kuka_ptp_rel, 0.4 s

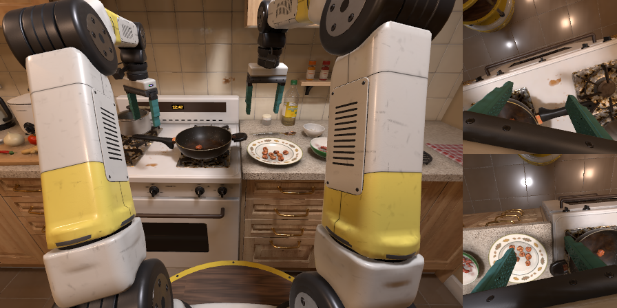R joints -12 22 0 74 -9 79 4, 636 -94 292, 12 3 -99, -15 99 1, 85. L joints 11 28 3 65 -12 82 -38, 657 317 247, 4 4 -100, 50 86 6, 93. Camera -45 2 516, 86 1 -51, 1 -100 0

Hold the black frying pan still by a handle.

R: PTP_REL {A1 -3.96, A2 6.65, A3 1.85, A4 -3.31, A5 -1.06, A6 -6.42, A7 1.74}
R: GRIP(76.0)
L: PTP_REL {A1 2.02, A2 4.96, A3 2.55, A4 -5.53, A5 -2.13, A6 -0.98, A7 -15.44}
L: GRIP(87.0)
